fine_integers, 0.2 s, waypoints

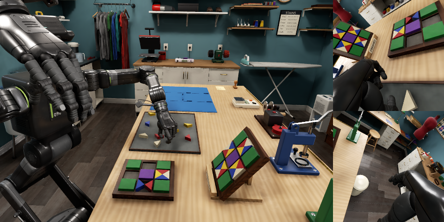R 556 -397 418, 0 0 -100, 100 0 0, 96, tips 15 -12 123, 21 106 124, 4 106 125, -13 107 122, -28 104 102. L 488 173 44, 3 -2 -100, -79 61 -3, 24, tips 17 -20 107, 17 -74 108, 6 -43 74, -10 -40 66, -21 -39 59. Camera 854 -631 540, -38 85 -36, 91 41 2
55561,-39714,41827,22219,22199,39,9600,1495,-1202,12307,2111,10563,12425,395,10632,12533,-1255,10667,12163,-2815,10435,10223,48826,17285,4418,-13731,28066,-452,2420,1652,-1953,10681,1658,-7427,10791,633,-4318,7371,-1004,-4023,6598,-2145,-3927,5943

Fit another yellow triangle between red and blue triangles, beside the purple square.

55601,-39785,41804,22205,22208,12,9600,1492,-1200,12307,2112,10562,12425,393,10631,12533,-1256,10666,12164,-2816,10434,10224,47411,27627,4418,-7547,30430,-586,2400,1654,-1941,10729,1665,-7424,10803,634,-4321,7306,-1009,-4022,6610,-2077,-3945,5856
